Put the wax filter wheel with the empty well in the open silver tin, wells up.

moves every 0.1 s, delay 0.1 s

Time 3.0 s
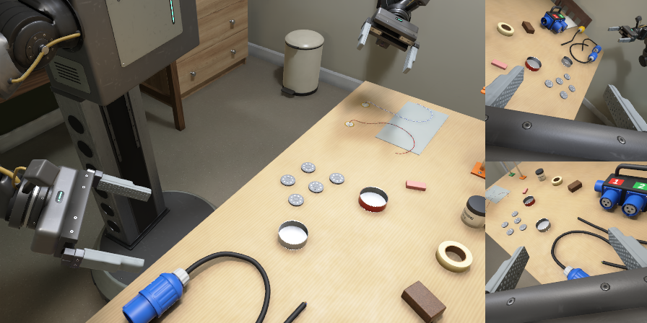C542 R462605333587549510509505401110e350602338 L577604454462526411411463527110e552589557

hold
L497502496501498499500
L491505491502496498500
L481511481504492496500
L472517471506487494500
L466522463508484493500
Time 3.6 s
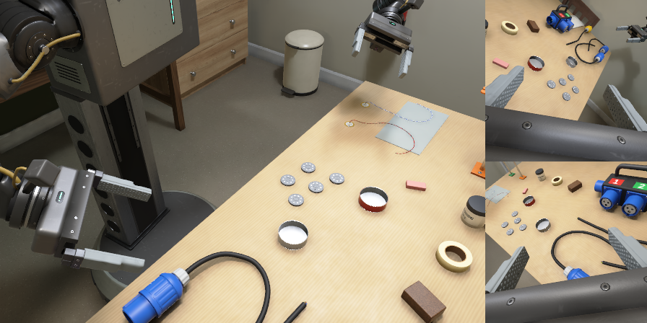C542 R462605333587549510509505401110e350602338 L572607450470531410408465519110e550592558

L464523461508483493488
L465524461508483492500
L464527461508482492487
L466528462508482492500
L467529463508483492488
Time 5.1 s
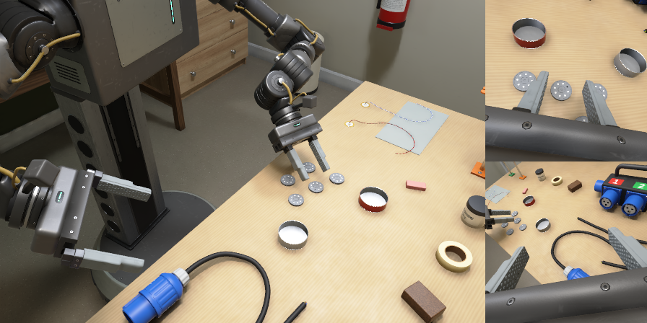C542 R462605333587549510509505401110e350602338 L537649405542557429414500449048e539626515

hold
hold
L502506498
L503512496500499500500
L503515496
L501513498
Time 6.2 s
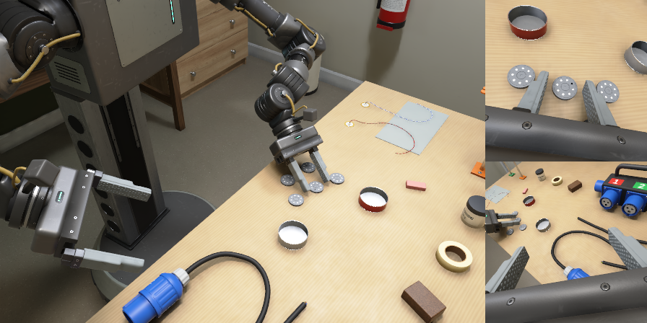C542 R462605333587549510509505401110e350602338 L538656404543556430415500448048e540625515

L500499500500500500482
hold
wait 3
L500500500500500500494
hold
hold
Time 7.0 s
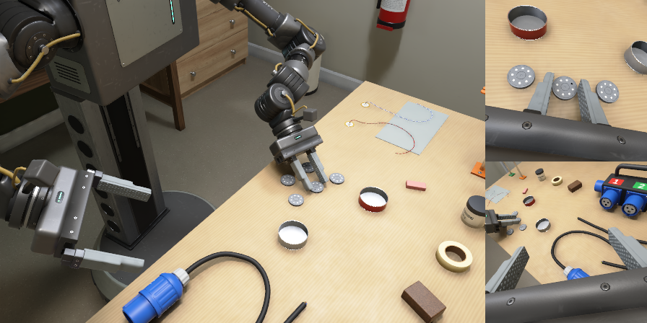C542 R462605333587549510509505401110e350602338 L538656404543556430415500448034e540625515

L499494499500500502500
L498488496500500504500
L495484488501498507500
L492485482503497510500
L489485474504496513500
L486488467505496516500
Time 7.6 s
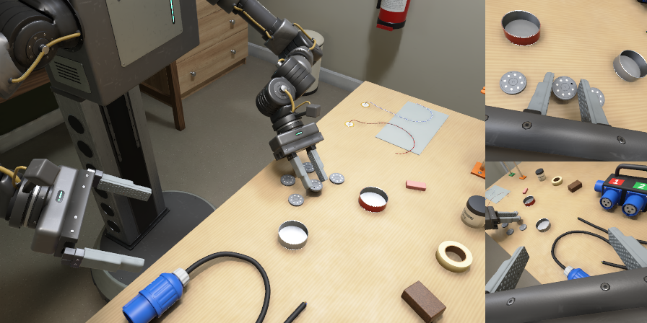C542 R462605333587549510509505401110e350602338 L536651400540560431416494446034e536629508

L481491460505496517500
L478494456505496517500
L478496455505496516500
L479499456505496516500
L481501461504496516500
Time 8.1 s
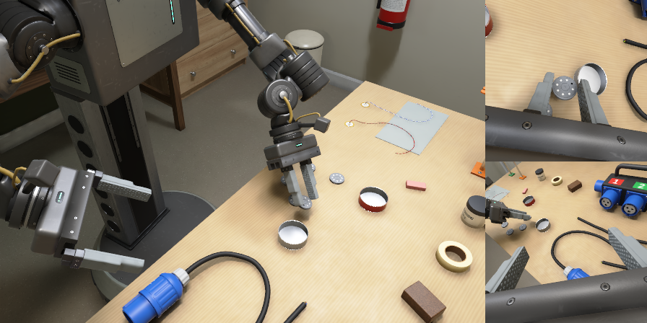C542 R462605333587549510509505401110e350602338 L527647381526574438424476440034e524626478

L484502469503496514500
L489502479502497511500
L495502488501498508500
L498501494501499505500
hold
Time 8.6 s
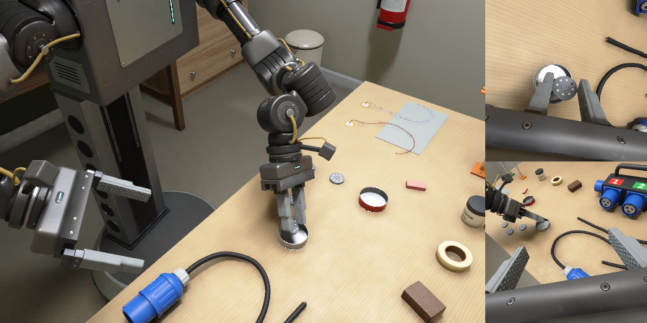C542 R462605333587549510509505401110e350602338 L520648367512582443433464434034e518617463

hold
hold
L500504501
L500509501
L500513501499500500500
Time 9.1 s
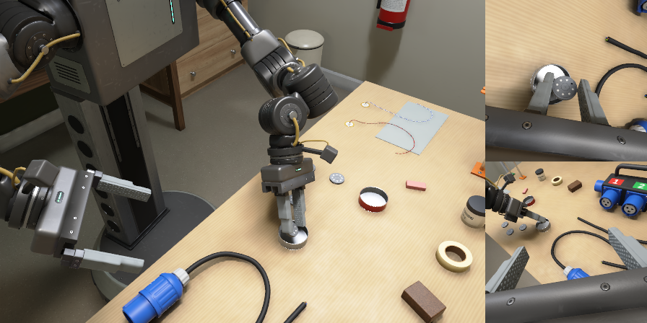C542 R462605333587549510509505401110e350602338 L520649367511582444434464434034e518617463

L500513501
L501511501
L501507500
L500504500
hold
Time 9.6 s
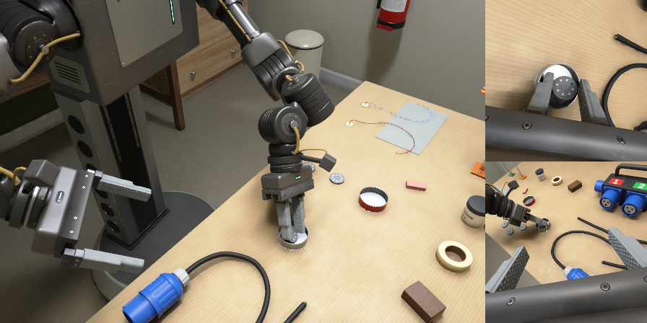C542 R462605333587549510509505401110e350602338 L521654367511582443434463434034e518620466

hold
hold
L500499500500500500510
L500499500500500500503
L500497500
L500493500
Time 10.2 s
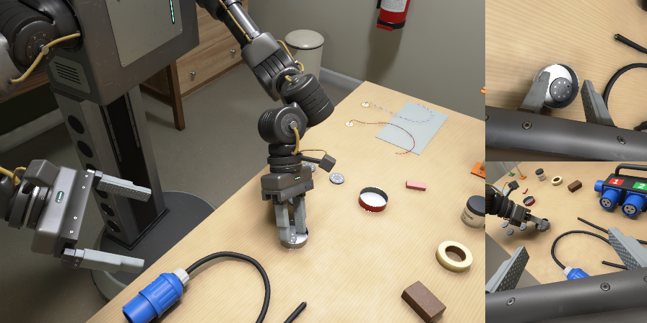C542 R462605333587549510509505401110e350602338 L520654367511582443434463434039e518620466

L500485500
L500476500
L499467502499502497500e507481492
L498462505497505492500e516477497
L496462511496508487525e523477505
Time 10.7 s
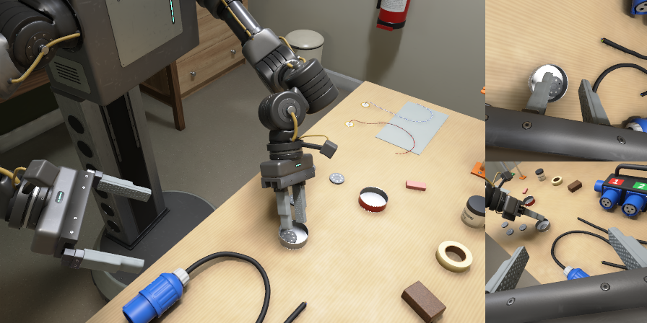C542 R462605333587549510509505401110e350602338 L520644367512581442432464436037e519616463

L494466517495509484500e526479511
L491470521494510483540e527480515
L490476524494511483540e526482517
L491482522495510485540e524483517
L493487518496509487536e520483515
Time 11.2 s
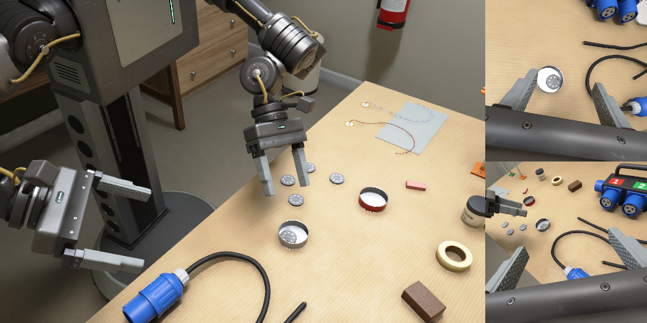C542 R462605333587549510509505401110e350602338 L517629376522570432416479450082e531606468

L495493512498506491500e514486510
L498497506499503496500e507492505
L499500502
hold
hold
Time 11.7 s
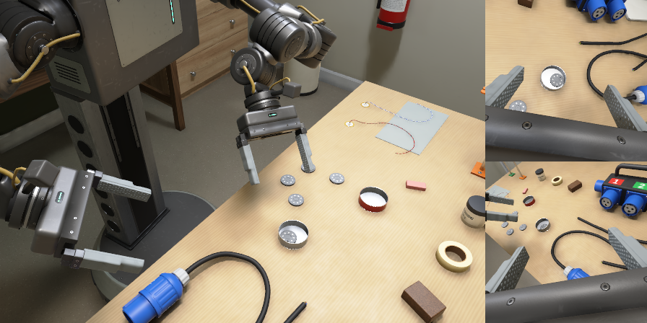C542 R462605333587549510509505401110e350602338 L515626380525565428411486457110e537601472

hold
hold
hold
hold
hold
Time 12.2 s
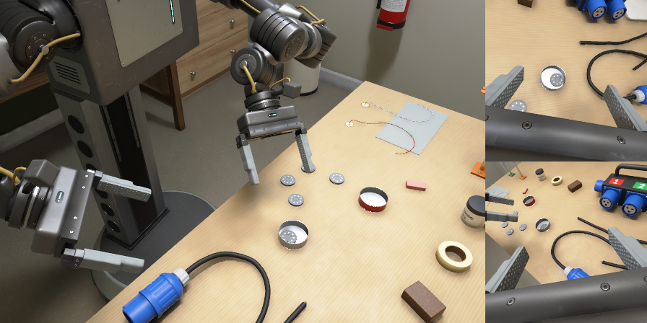C542 R462605333587549510509505401110e350602338 L515626380525565428411486457110e537601472

hold
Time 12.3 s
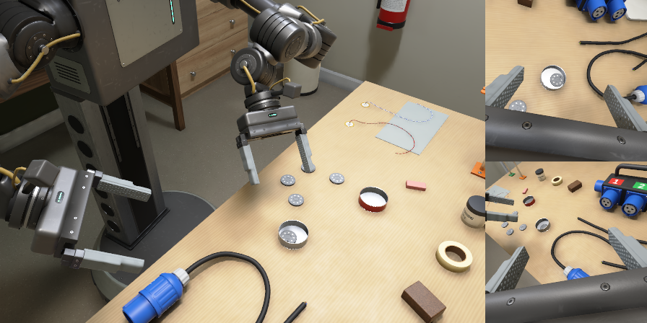C542 R462605333587549510509505401110e350602338 L515626380525565428411486457110e537601472

hold
hold
hold
hold
hold
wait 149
done
